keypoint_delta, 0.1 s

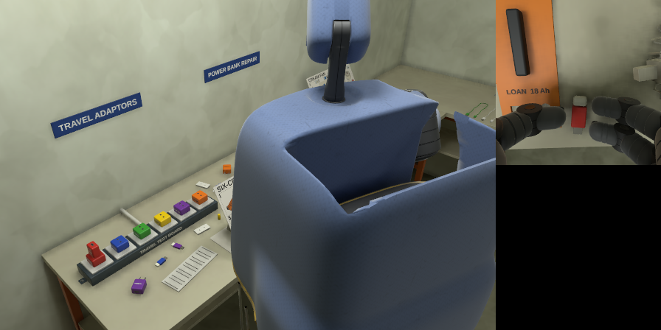R 542 1112 1770, 0 100 -1, 76 0 65, 25, tips 0 -25 158, 15 23 160, -15 23 160. Base. Camera 1134, -1 54 84, 100 1 0

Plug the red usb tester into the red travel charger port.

R500505499498501499505501504t500500500m500500500 B500500500
